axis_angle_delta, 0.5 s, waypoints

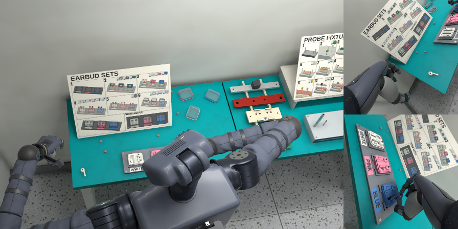R 369 -204 41, 13 -19 -97, 89 45 3, 5, tips 18 31 106, 18 59 108, 7 43 70, -10 40 63, -21 40 57. L 482 310 128, 0 -1 -100, -74 67 -1, 40, tips 15 -9 124, 15 -85 125, 6 -43 74, -10 -40 66, -21 -39 60. Base. Camera -299 273 1659, 44 -26 -86, -39 -92 7

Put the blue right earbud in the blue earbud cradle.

right position: 0.1 0.0 -0.7; rotation: 0.94 -0.12 -0.32 2.9; gripper: 0.4; thumb: 0.0 0.1 0.0; index: 0.1 -0.2 -0.1; middle: 0.0 0.0 0.1; ring: 0.0 0.0 0.0; little: 0.0 0.0 0.0
left position: 0.0 0.0 0.0; gripper: 4.0; thumb: 0.0 0.0 0.0; index: 0.0 0.1 0.0; middle: 0.0 0.0 0.0; ring: 0.0 0.0 0.0; little: 0.0 0.0 0.0
base: 0.0 0.0 0.0
